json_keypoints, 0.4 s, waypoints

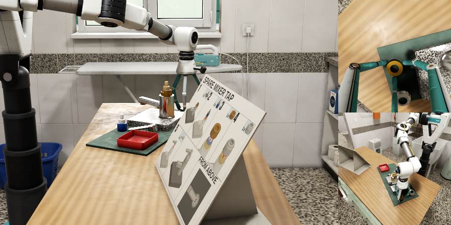R 647 136 28, 0 0 -100, -92 -39 0, 56, tips 0 -35 199, 30 17 199, -30 17 200. Camera 656 -1568 484, -5 96 -27, 100 5 0
{"arm": {"points": [646.9, 136.4, 148.2, 682.1, 151.3, 28.2, 611.9, 121.2, 28.2], "thumb": [0.0, -34.6, 199.0], "index": [29.7, 17.5, 199.0], "middle": [-30.1, 17.3, 199.6]}}

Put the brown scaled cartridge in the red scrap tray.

{"arm": {"points": [614.0, 70.9, 298.5, 649.2, 85.7, 178.5, 578.9, 55.7, 178.5], "thumb": [0.0, -34.8, 199.0], "index": [30.0, 17.5, 199.0], "middle": [-30.4, 17.3, 199.6]}}
